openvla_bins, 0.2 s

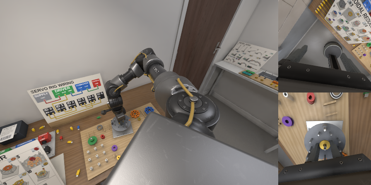R -130 201 772, 2 74 68, -48 -59 65, 33. L -588 336 88, 0 74 67, 50 -58 64, 110. Base. Head -60 42. Camera 754, 0 -74 -67

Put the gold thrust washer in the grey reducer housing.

128 128 128 128 129 127 110 128 128 128 128 128 128 255 128 128 128 128 128
